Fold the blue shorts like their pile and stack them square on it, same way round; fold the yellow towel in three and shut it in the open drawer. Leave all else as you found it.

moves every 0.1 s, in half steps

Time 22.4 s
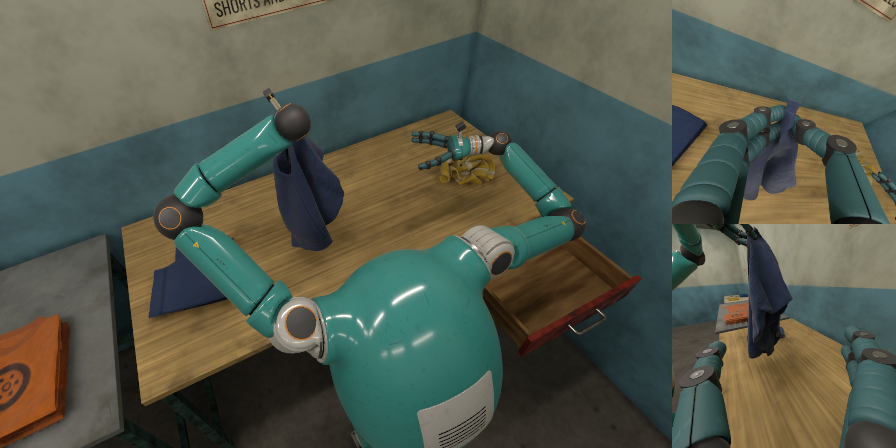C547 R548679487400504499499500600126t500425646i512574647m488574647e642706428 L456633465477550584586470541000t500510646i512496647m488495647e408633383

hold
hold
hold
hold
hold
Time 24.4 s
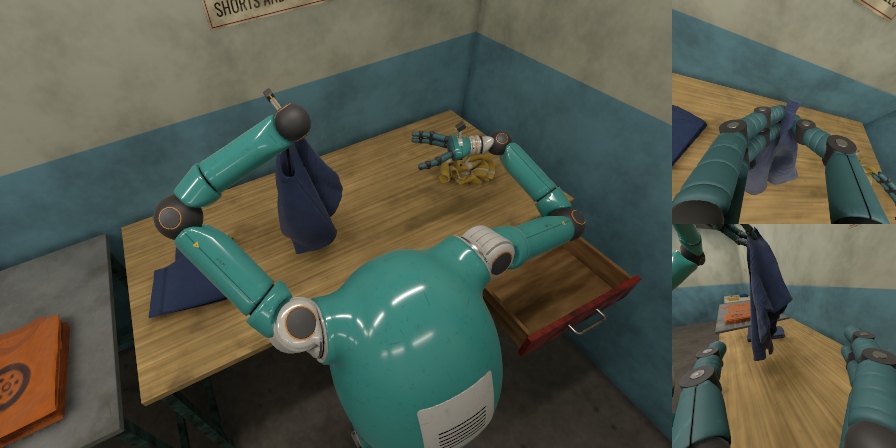C547 R548679487400504499499500600126t500425646i512574647m488574647e642706428 L456633465477550584586470541000t500510646i512496647m488495647e408633383

hold
hold
hold
hold
hold
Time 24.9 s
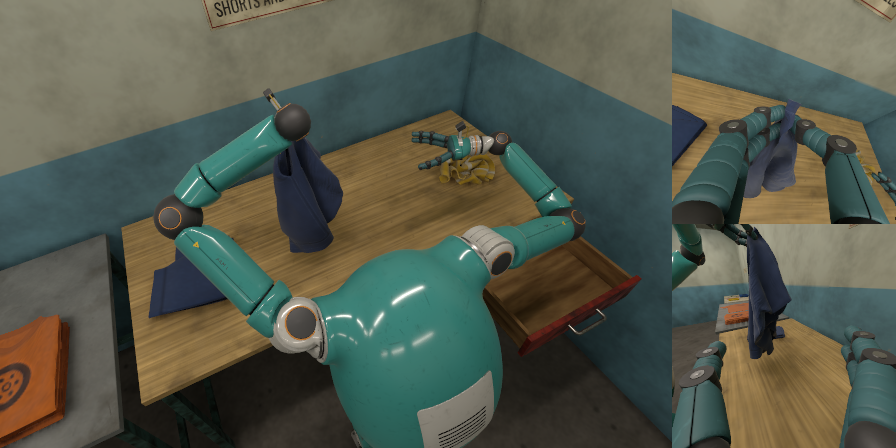C547 R548679487400504499499500600126t500425646i512574647m488574647e642706428 L456633465477550584586470541000t500510646i512496647m488495647e408633383

hold
hold
hold
hold
hold
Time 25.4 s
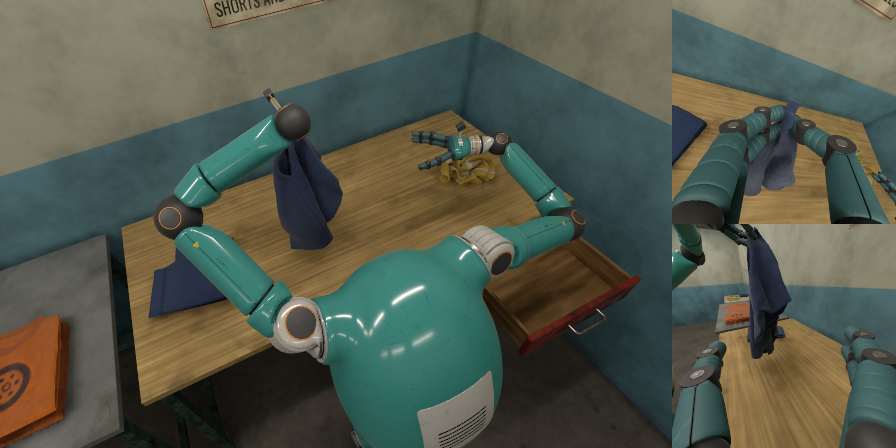C547 R548679487400504499499500600126t500425646i512574647m488574647e642706428 L456633465477550584586470541000t500510646i512496647m488495647e408633383

hold
hold
hold
hold
hold
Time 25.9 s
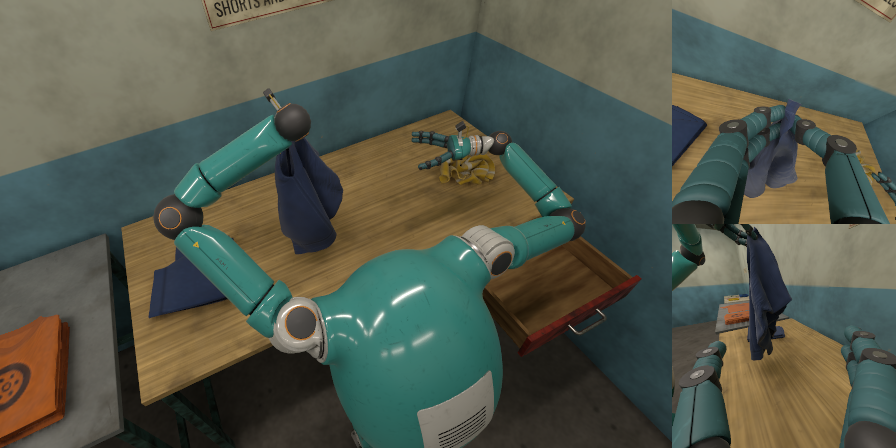C547 R548679487400504499499500600126t500425646i512574647m488574647e642706428 L456633465477550584586470541000t500510646i512496647m488495647e408633383

hold
hold
hold
hold
hold
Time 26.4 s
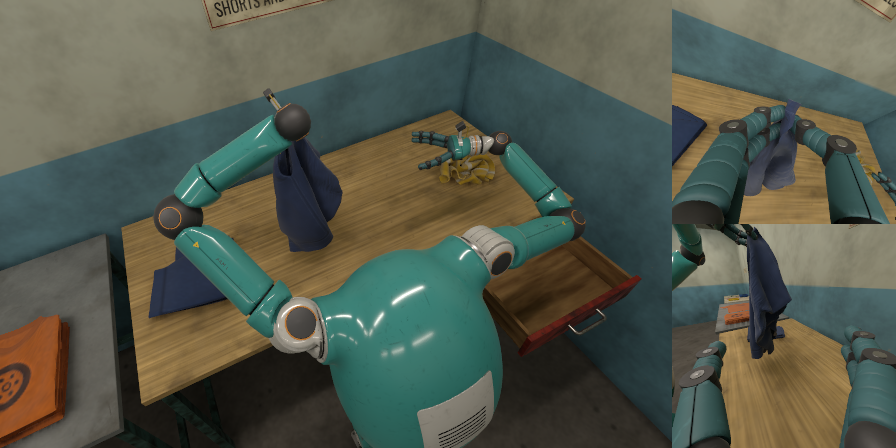C547 R548679487400504499499500600126t500425646i512574647m488574647e642706428 L456633465477550584586470541000t500510646i512496647m488495647e408633383

hold
hold
hold
hold
hold
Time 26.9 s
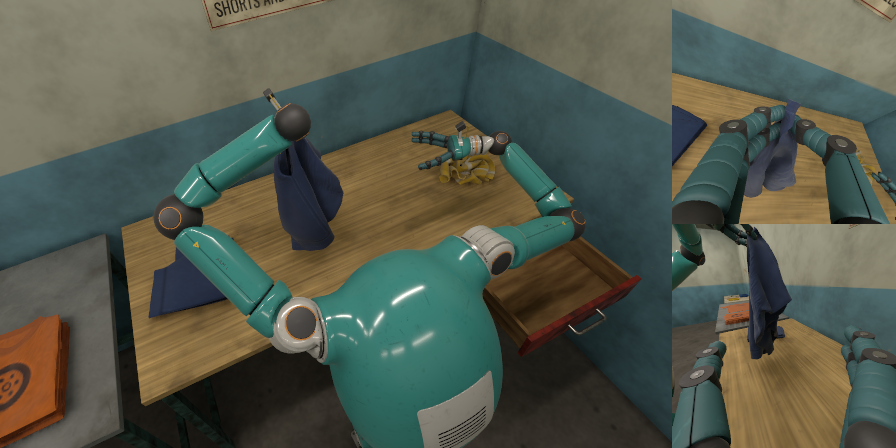C547 R548679487400504499499500600126t500425646i512574647m488574647e642706428 L456633465477550584586470541000t500510646i512496647m488495647e408633383

hold
hold
hold
hold
hold
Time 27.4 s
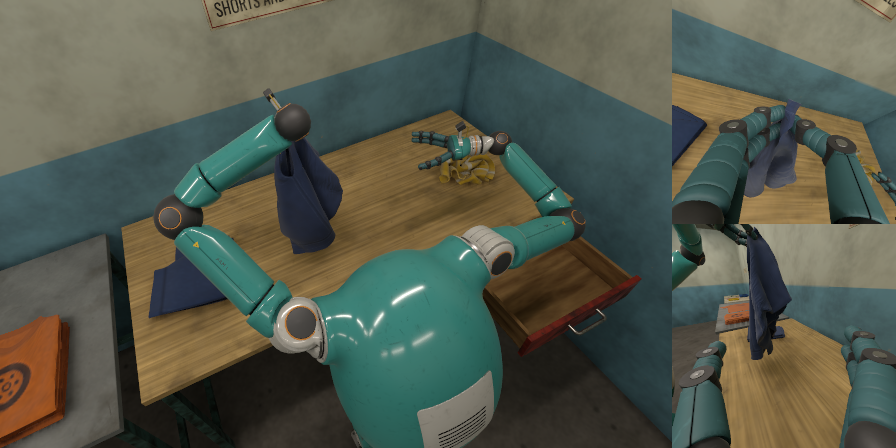C547 R548679487400504499499500600126t500425646i512574647m488574647e642706428 L456633465477550584586470541000t500510646i512496647m488495647e408633383

hold
hold
hold
hold
hold
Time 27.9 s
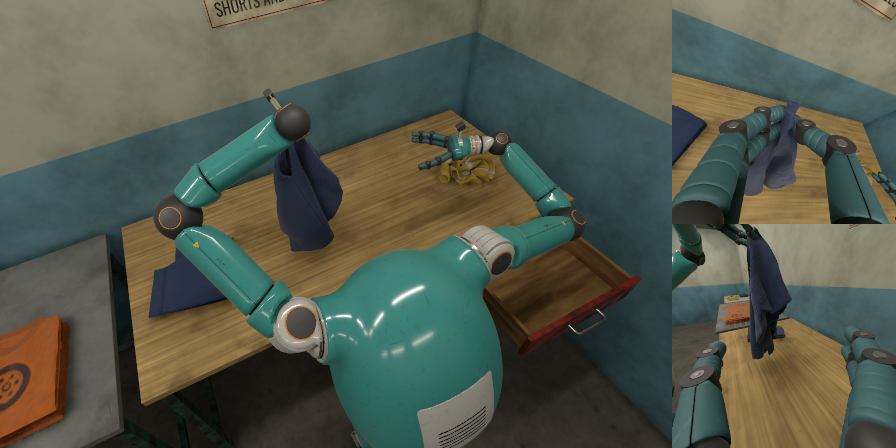C547 R548679487400504499499500600126t500425646i512574647m488574647e642706428 L456633465477550584586470541000t500510646i512496647m488495647e408633383

hold
hold
hold
hold
hold
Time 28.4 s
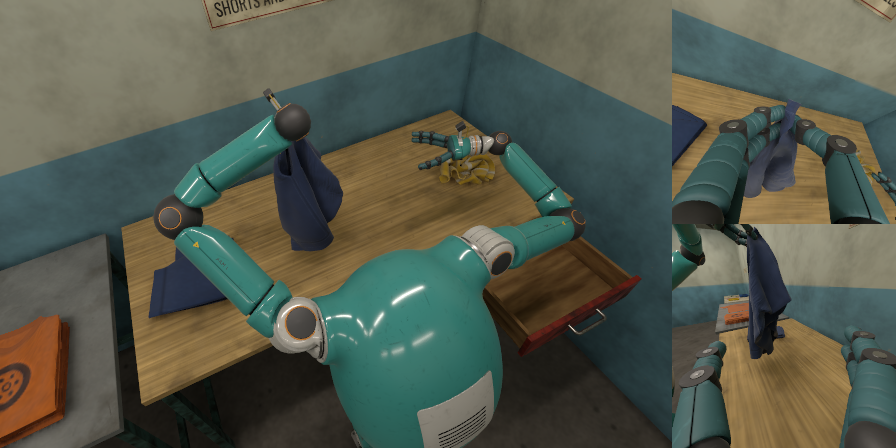C547 R548679487400504499499500600126t500425646i512574647m488574647e642706428 L456633465477550584586470541000t500510646i512496647m488495647e408633383

hold
hold
hold
hold
hold
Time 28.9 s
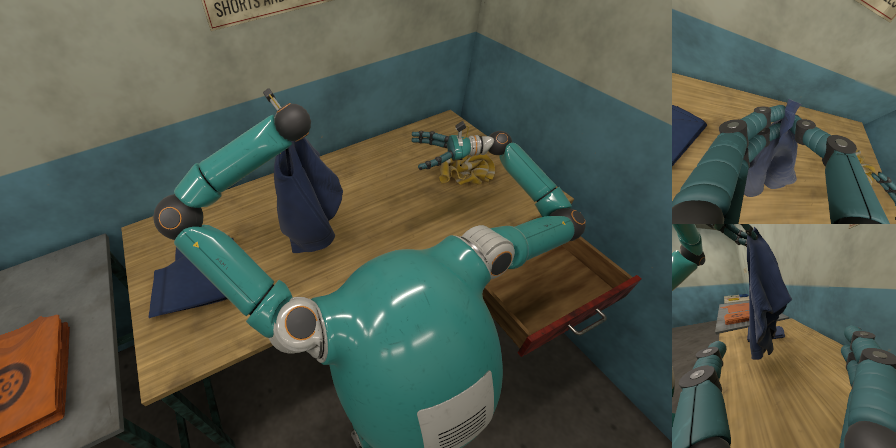C547 R548679487400504499499500600126t500425646i512574647m488574647e642706428 L456633465477550584586470541000t500510646i512496647m488495647e408633383

hold
hold
hold
hold
hold
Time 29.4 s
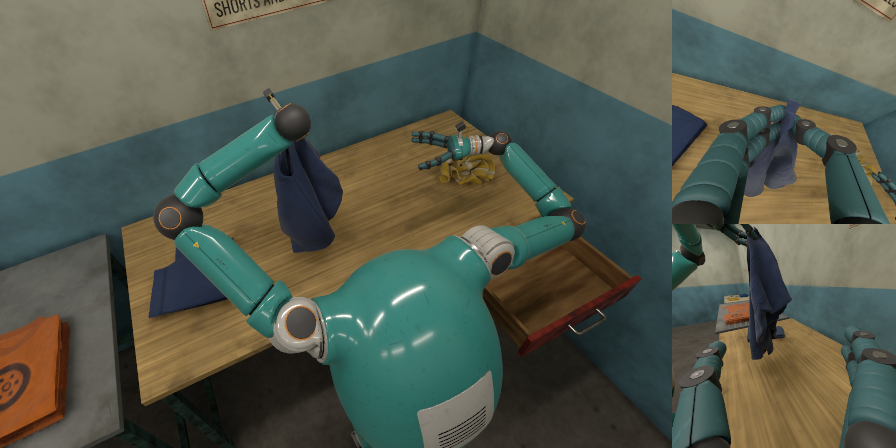C547 R548679487400504499499500600126t500425646i512574647m488574647e642706428 L456633465477550584586470541000t500510646i512496647m488495647e408633383

hold
hold
hold
hold
hold
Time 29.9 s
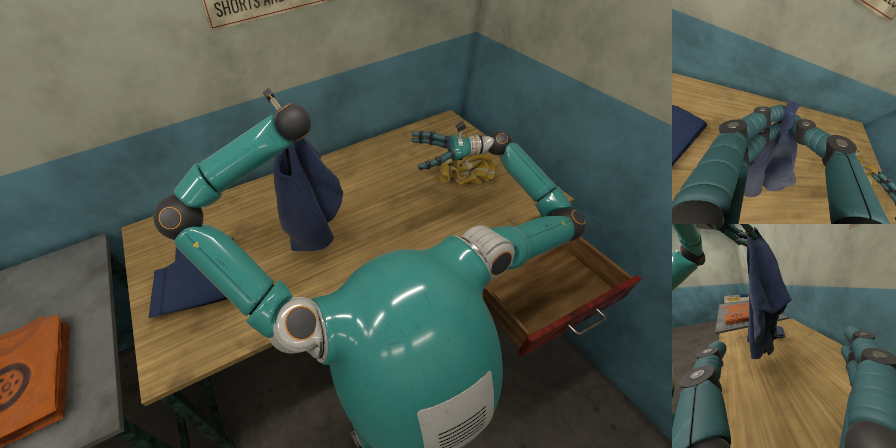C547 R548679487400504499499500600126t500425646i512574647m488574647e642706428 L456633465477550584586470541000t500510646i512496647m488495647e408633383

hold
L520508504500502500500
L538516510498506501500
L552522513498508501500
L557522514499508498500
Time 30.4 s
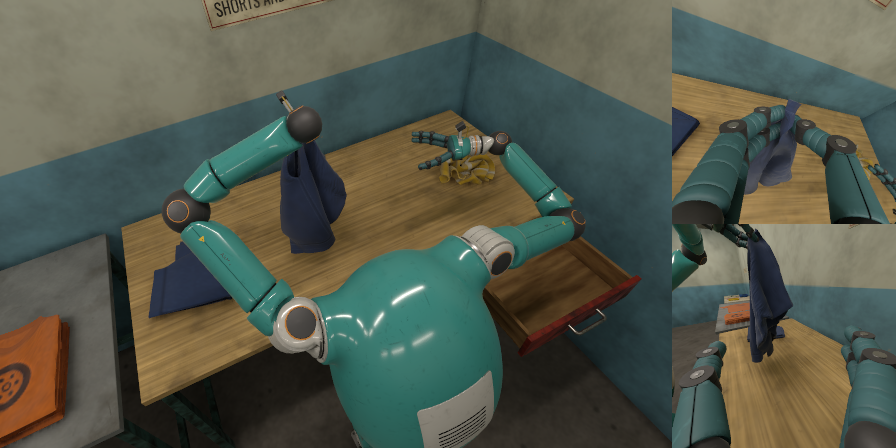C547 R548679487400504499499500600126t500425646i512574647m488574647e642706428 L465637467481551584588471538000t500510646i512496647m488495647e411633387

L563526514499508498500
L565526517497508500500
L568528517497510500500
L567528516499510498500
L563528514499508498500
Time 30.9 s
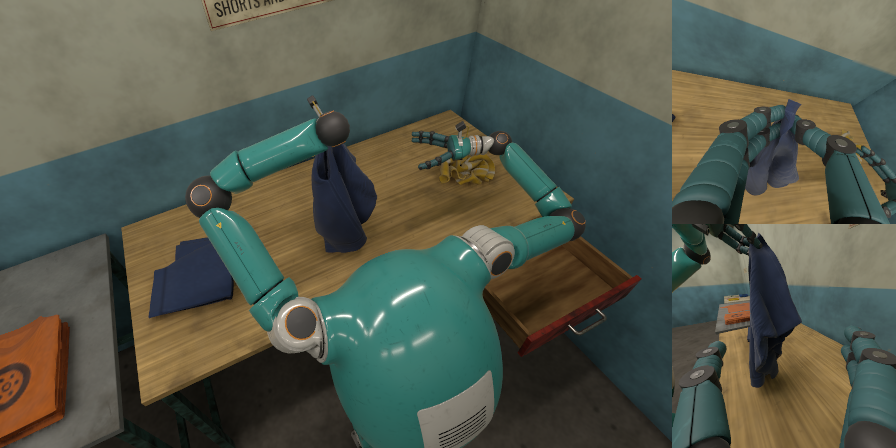C547 R548679487400504499499500600126t500425646i512574647m488574647e642706428 L483644472488552584590471531000t500510646i512496647m488495647e420633397

L558524515500508500500
L553520512500508500500
R499500498 L540518510497506500500
R493504495499500496500e500500500 L509524508496502498500
R488510492496502490500e500496503 L480530504496500498500
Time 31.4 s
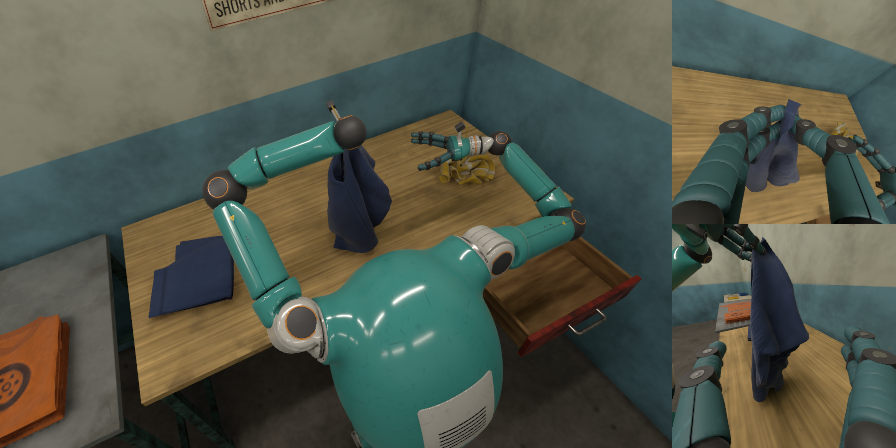C547 R547680486400506499499500600126t500425646i512574647m488574647e642706428 L492651475491554583592471528000t500510646i512496647m488495647e427635403

R484512490498504486500e503492500 L463536503493498498500e473516494
R482512489500504484500e504486499 L459540504492496497500e472516492
R481512487500504484500 L459542504492494497500
R481516487498504483500 L456546507490494498500
R480516486497504481500 L451550508490494498500
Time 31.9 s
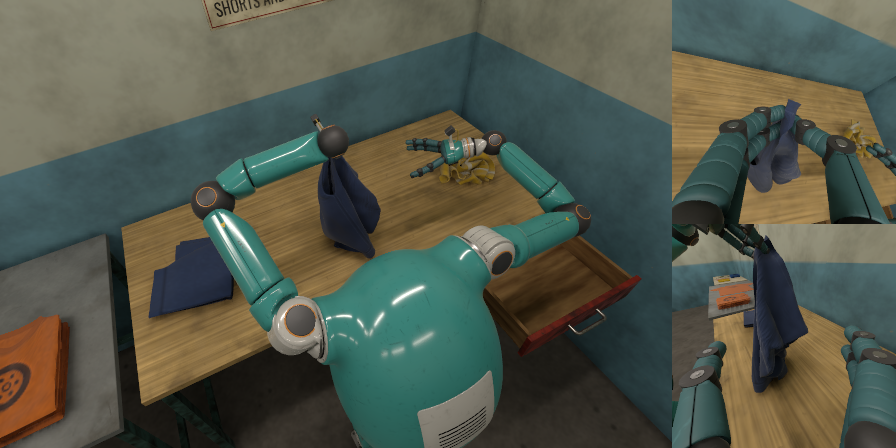C547 R542685483402521503504502600126t500425646i512574647m488574647e643701427 L480663476489561578589472535000t500510646i512496647m488495647e419640402

R480514486497504481500 L449550505490494498500
R477516486497504481500 L447554506490494498500
R476518484497504479500 L446554508489494496500
R474518483497504479500 L443556507489492496500
R473518484497504479500 L440558507489492496500
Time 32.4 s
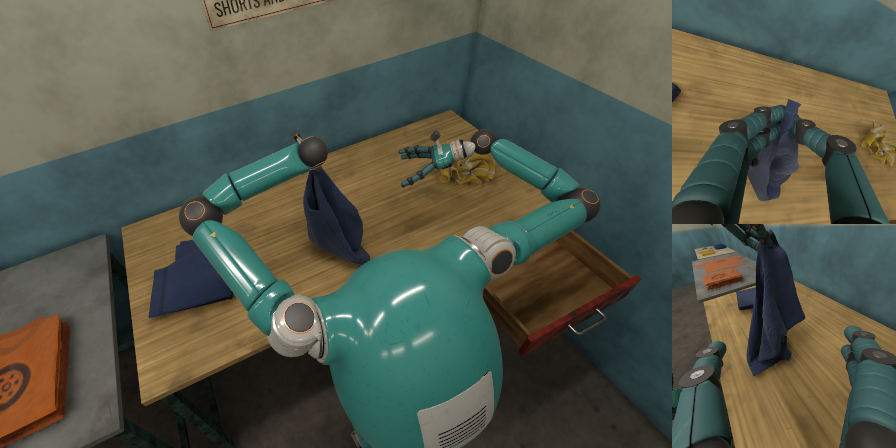C547 R535690479408540506508504600126t500425646i512574647m488574647e644689429 L465678478486569571586473543000t500510646i512496647m488495647e410649399

R473520484497504479500 L440562507487494498500
R473520484497506476500 L440560507487494498500
R471520482497506476500 L438562509489492496500
R471520482496504477500 L438562509489492496500
R473518484497504479500 L438562509489492496500
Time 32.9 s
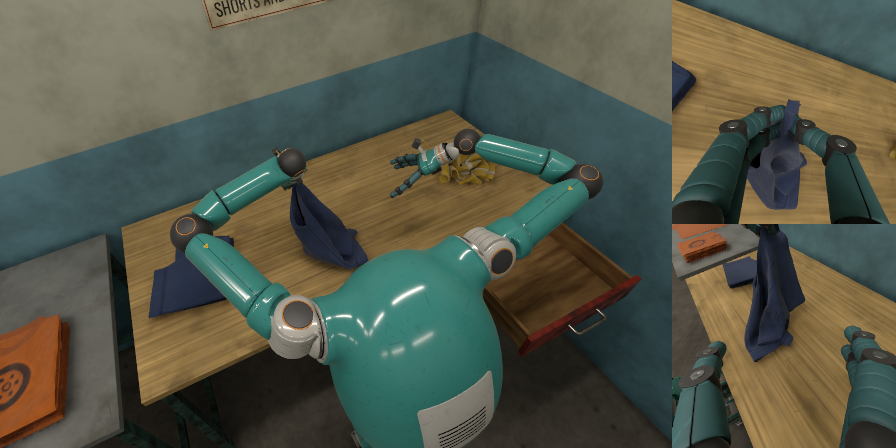C547 R529696475419557508513504599126t500425646i512574647m488574647e641672433 L450694480484576563583476551000t500510646i512496647m488495647e402658395

R471520482499504477500 L440560507489492496500e480524486
R471520482497506476500 L440560507487492498500e483522486
R473518484496506477500 L441560509487494498500e486524491
R473516484497504479500 L441556509489494496500
R474522485497504479500 L444562506489494496500
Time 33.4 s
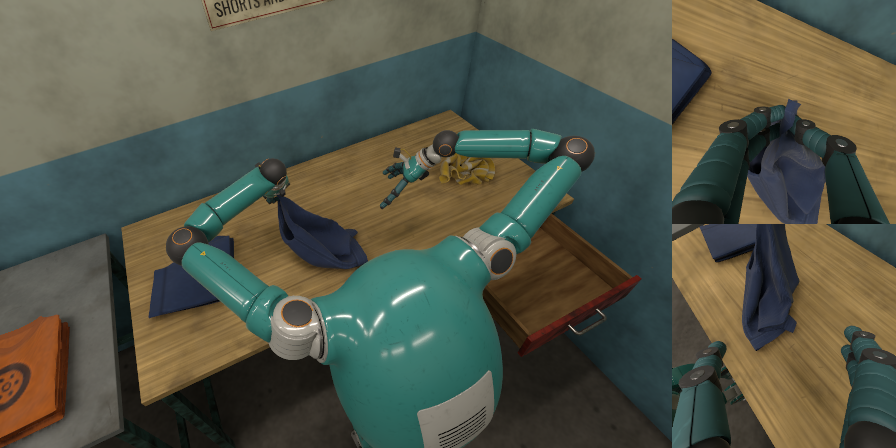C547 R521702470435575510519503598126t500425646i512574647m488574647e631654438 L432712482483584552578480559000t500510646i512496647m488495647e398665392

R474518485497504481500 L447552506490494498500
R476518484497504481500 L447552506490494498500
R477516486497504481500e448454513 L451550508492494497500
R477514488498504483500e449464515 L454546505492494497500
R480514489497504484500 L457544506492494499500
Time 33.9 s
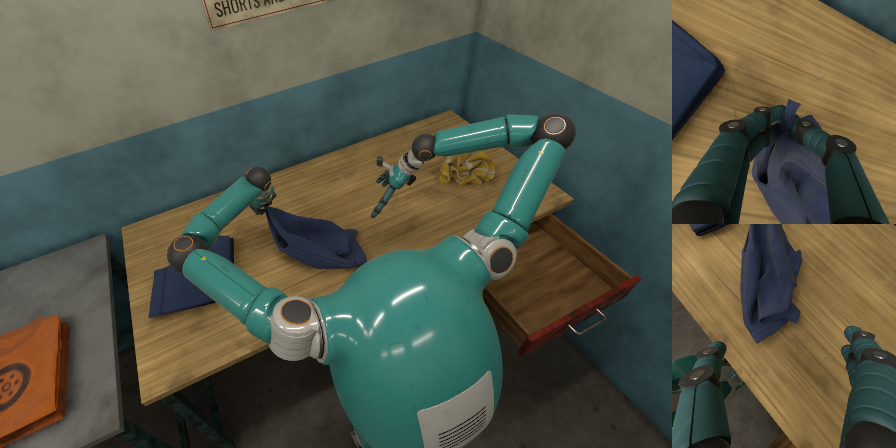C547 R516707466448585511523502597126t500425646i512574647m488574647e616639442 L420725484482588544574483565000t500510646i512496647m488495647e396672391

R481514490498502486500 L460540506493494498500
R484514490499502487500 L464538505493496498500
R484512490499502487500 L467532505494496500500
R489506494499502493500 L481520503
hold
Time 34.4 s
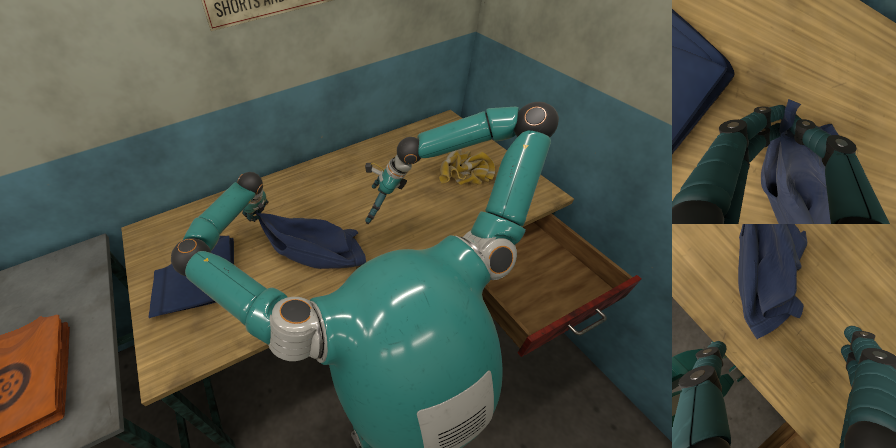C547 R511710464459591511525500597126t500425646i512574647m488574647e605632443 L411734485482591538572486568000t500510646i512496647m488495647e396676392

L500498500500500500500
hold
hold
hold
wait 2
R503500503
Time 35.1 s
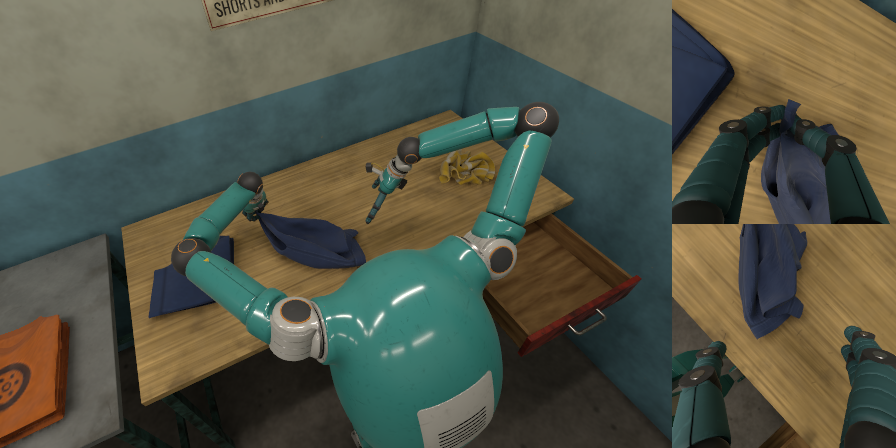C547 R512710464459590511525500597126t500425646i512574647m488574647e605632443 L411734485482591538572486568000t500510646i512496647m488495647e396676392

R507496508500502500500
R513492515501506502500
R518488524504508502500
R526486533505510503500
R534482539507512505500e535512485
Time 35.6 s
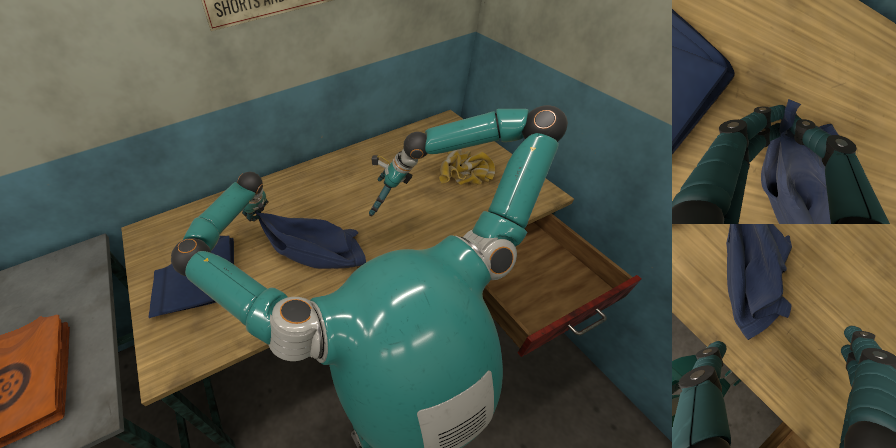C547 R516708469458589515531498595126t500425646i512574647m488574647e609634442 L411734485482591538572486568000t500510646i512496647m488495647e396676392

R541480544505514506500e541516483
R546480547505516506500e548526485
R552482550505518509500e552534487
R556486552504520510500e555542487
R559492549502520509500e552550489
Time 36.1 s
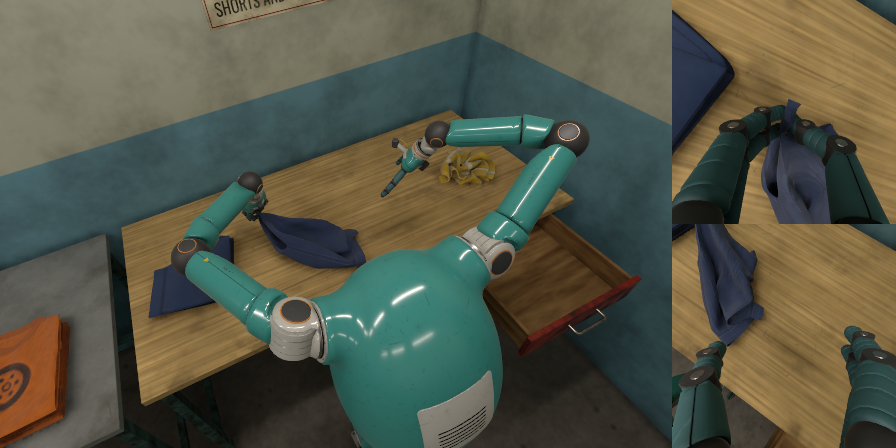C547 R530702484454585527547498588126t500425646i512574647m488574647e623642438 L411734485482591538572486568000t500510646i512496647m488495647e396676392

R555504545501518510500e550562494
R550510542499516511500e547572499 L500498500
R541520538496514511500e538578507
R532530533492512509500e527582513
R516540528489508509500e516586521
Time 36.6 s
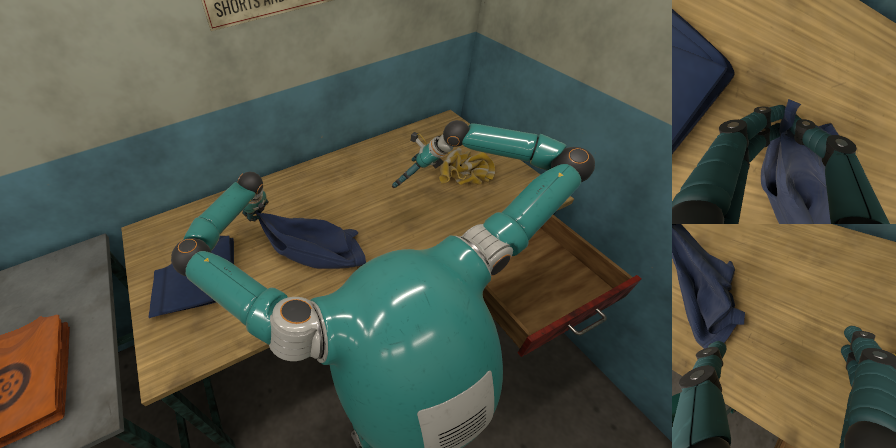C547 R541707495449581530558507581126t500425646i512574647m488574647e634662439 L411734485482591538572486568000t500510646i512496647m488495647e396676392

R500544521488504508500e504586529
R486550515488500505500e491578535
R474552510489494502500e479570537
R463554503486488499500e467562545
R452544500489484496500e458552547
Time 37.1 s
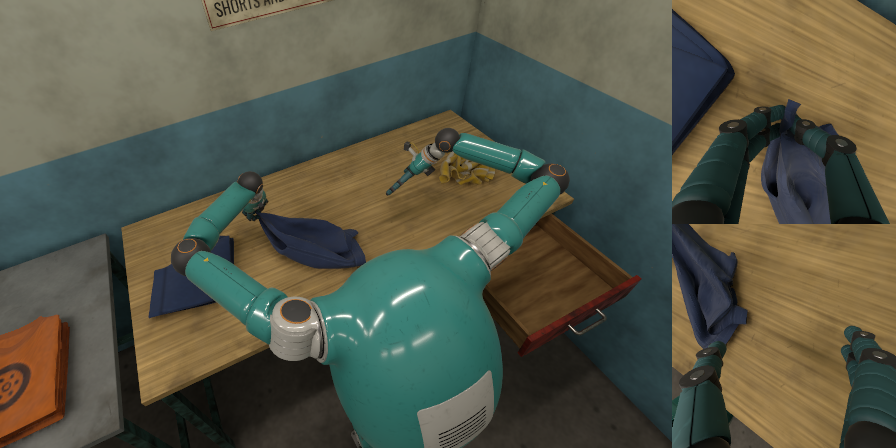C547 R535720497446582517553518583126t500425646i512574647m488574647e631683448 L411733485482590538572486568000t500510646i512496647m488495647e396676392

R447548493489480494500e448546550
R441546487491478489500e446534550
R440538483491476487500e438522551
R438532480494474484500e431516549
R438528477497472484500e429506546
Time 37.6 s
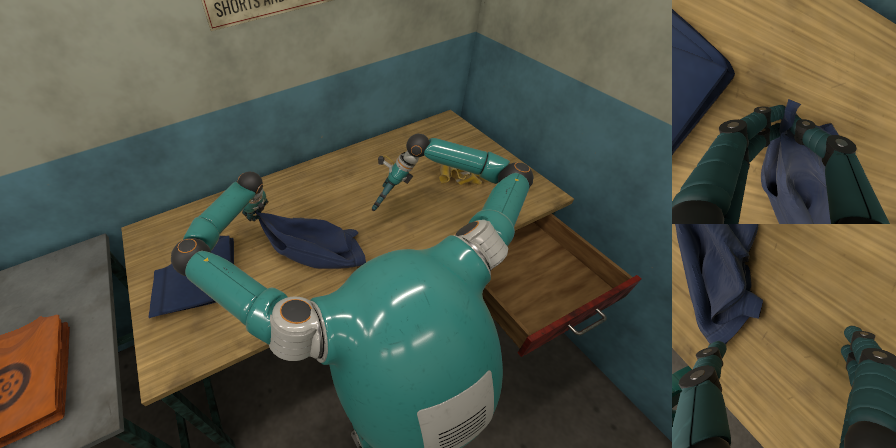C547 R519731493454589499535519592126t500425646i512574647m488574647e615692462 L411733485482591538572486568000t500510646i512496647m488495647e396676392

R441526477498470483500e429498543
R445524476501472480500e426494540
R449514478503472479500e427486535
R456510480506474479500e428478530
R463508482506476479500e433476524
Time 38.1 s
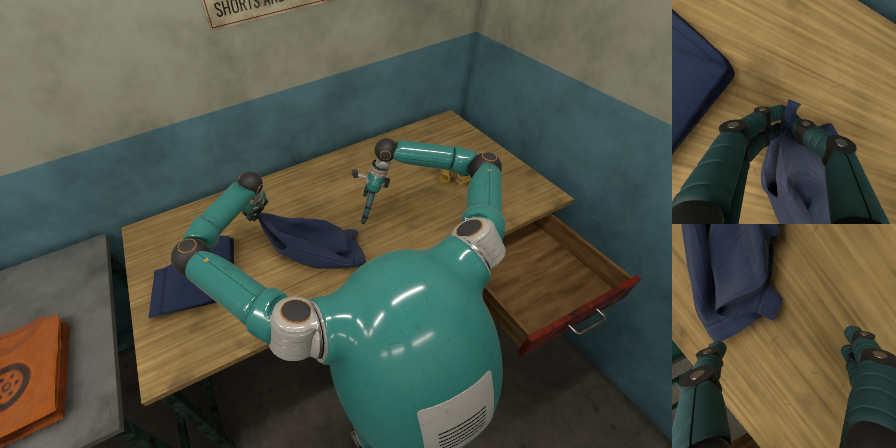C547 R506737487473596491513512598126t500425646i512574647m488574647e595689472 L411734485482591538572486568000t500510646i512496647m488495647e396676392

R467506484506476479500e438474520
R471500488509478479500e442470516
R478502490510482481500e447474512
R483496496510484484500e454474508
R487496498508486485500e460476506
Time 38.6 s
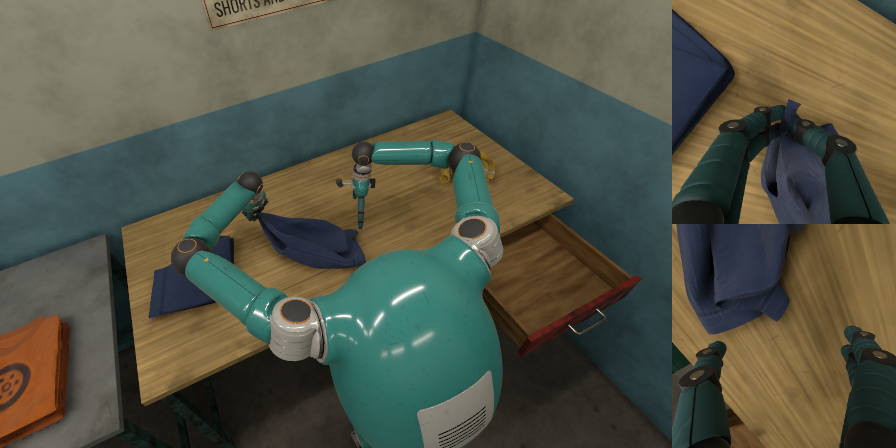C547 R500737484492600496497504600126t500425646i512574647m488574647e579682476 L411734485482591538572486568000t500510646i512496647m488495647e396676392

R490498498507490486500e466480503
R493496498506492489500e474482501
R494496500505494493500
R497498500502496496500
hold
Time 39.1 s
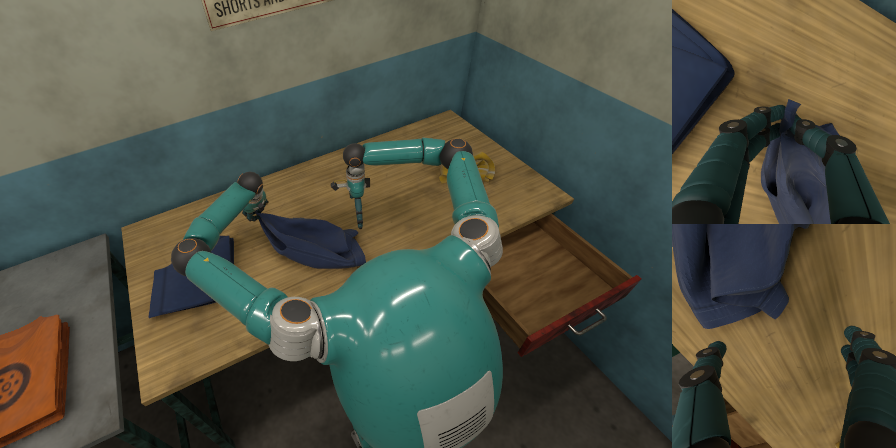C547 R499736484500600500491500600126t500425646i512574647m488574647e573678477 L411734485482591538572486568000t500510646i512496647m488495647e396676392

hold
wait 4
R499504498t500501500i500499500m500499500
R499506498502498499500t500510500i500490500m500490500
R497508497t500512500i500488500m500488500
R497508497500498500500t500511500i500489500m500489500
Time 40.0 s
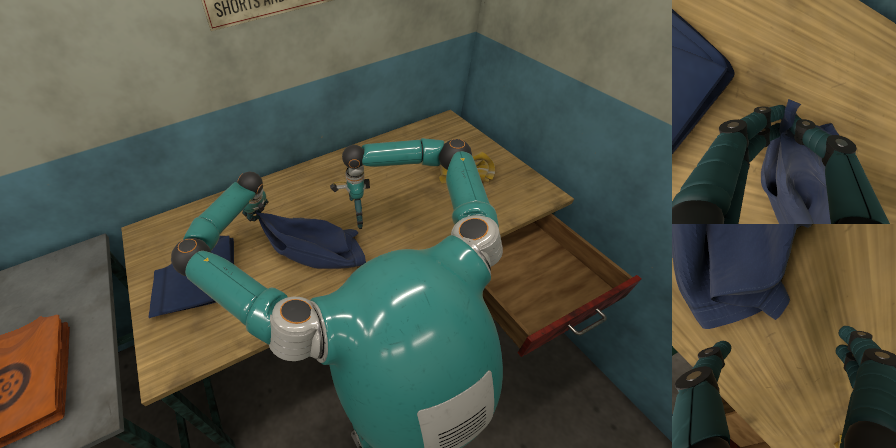C547 R498737484500600500490500599115t500433646i512565647m488565647e572678477 L411734485482591538572486568000t500510646i512496647m488495647e396676392

R499510498t500508499i500490499m500490499
R497510500500498500500t500506500i500489500m500489500
R496510498t500506500i500489500m500489500
R497510497500498500500t500506500i500488500m500488500
R497512497t500507500i500489500m500489500
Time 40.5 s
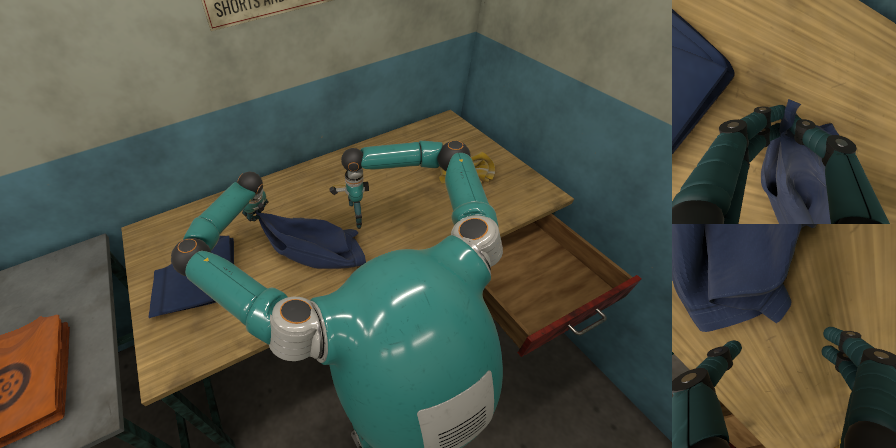C547 R498740483500600500488500599089t500444646i512549647m488549647e572680477 L411734485482591538572486568000t500510646i512496647m488495647e396676392

R497512497500498500500t500508500i500489500m500489500
R497512497500498500500t500508500i500488500m500488500
R496512495500496500500t500509500i500488500m500488500
R496514495t500509500i500489500m500489500
R497514497t500509500i500495500m500495500
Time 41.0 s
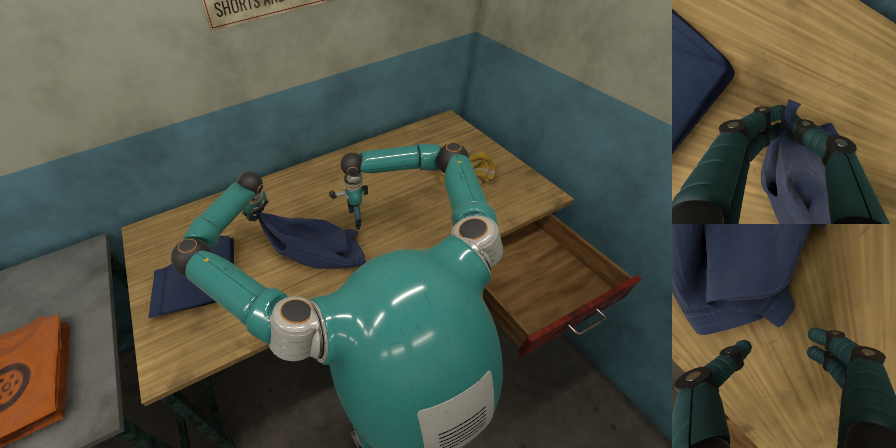C547 R497743482500600500486500599060t500456646i512533647m488533647e571682477 L411734485482591538572486568000t500510646i512496647m488495647e396676392

R497514497500498500500t500510500i500496500m500496500
R497512497t500512500e498498501
R497512497500498500500t500503499i500495499m500495499
R496512498501496502500t500509498i500490498m500490498
R496512498t500503499i500498499m500498499
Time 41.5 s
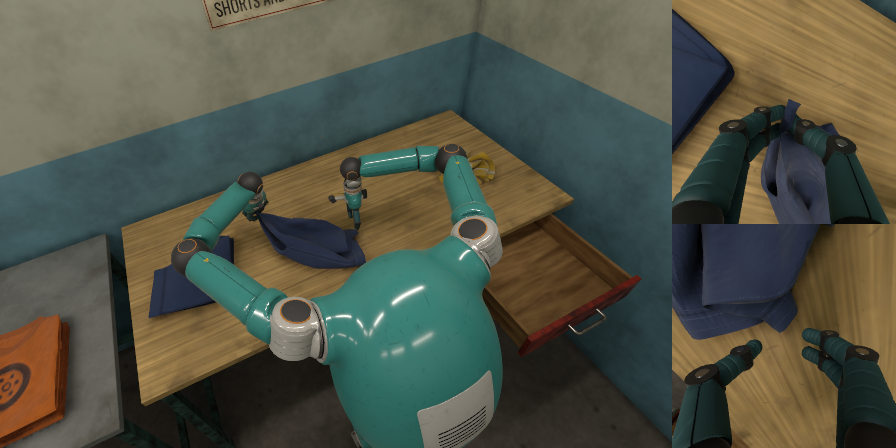C547 R496747482500600500484500599042t500467645i512526646m488526646e570683477 L411734485482591538572486568000t500510646i512496647m488495647e396676392

R497512497500498500500t500511498i500495499m500495499
R497512497t500500501i500505501m500505501
R497512497500498500500
R497510497
R497510497500498500500
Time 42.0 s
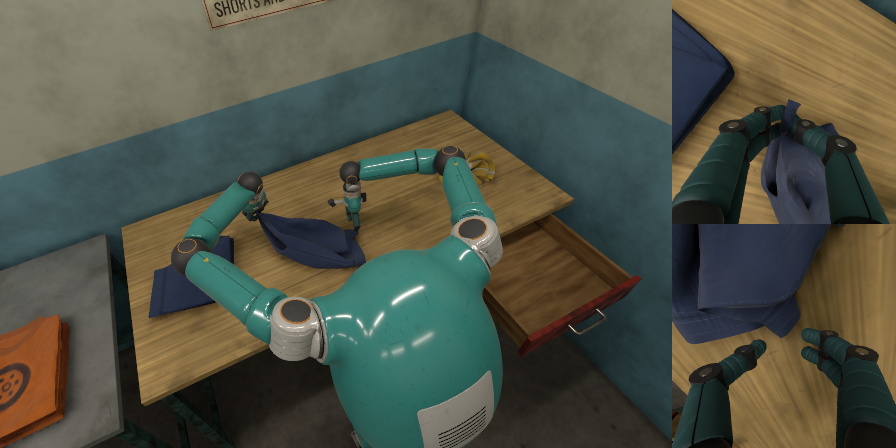C547 R495750481500600500482500598038t500472645i512527646m488527646e569685477 L411734485482591538572486568000t500510646i512496647m488495647e396676392

R497510497500498500500
R499508498500498500500
R499506498
R499508498
R499514498
